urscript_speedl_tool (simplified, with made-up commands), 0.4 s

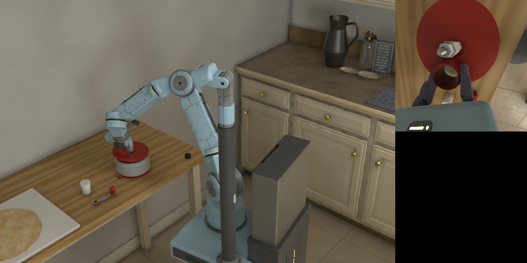R -354 1090 1745, 7 93 37, 92 8 -38, 42. Base. Camera 1222, -2 50 86, 100 5 0

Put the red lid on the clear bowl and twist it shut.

speedl(in_tool([-0.004, 0.002, 0.010, -0.15, 0.14, -0.07]), a=5)
rq_move(140)
set_base([0.000, 0.000, 0.000])
